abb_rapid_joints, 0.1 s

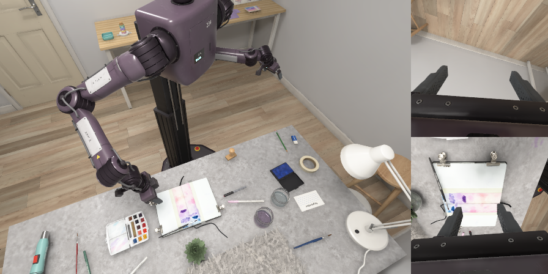R joints -60 41 44 107 -70 -13 4, 186 -461 923, 14 22 -97, -84 54 0, 60. L joints -31 7 25 120 25 -69 31, 304 517 979, 23 52 -82, -94 34 -4, 110. Torso joints 901. Base. Camera 560 -644 1776, -34 51 -79, 84 54 -1
T_ROB_R: MoveAbsJ [-60.4,40.7,43.7,106.7,-70.0,-13.3,4.2], vmax, fine, tool0;
T_ROB_R: g_MoveTo 60.3;
T_ROB_L: MoveAbsJ [-31.4,6.7,24.8,120.5,24.9,-69.1,30.7], vmax, fine, tool0;
T_ROB_L: g_MoveTo 110.0;
Set_torso [901.0];
Set_base [0.0,0.0,0.0];

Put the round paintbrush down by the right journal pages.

Stop;
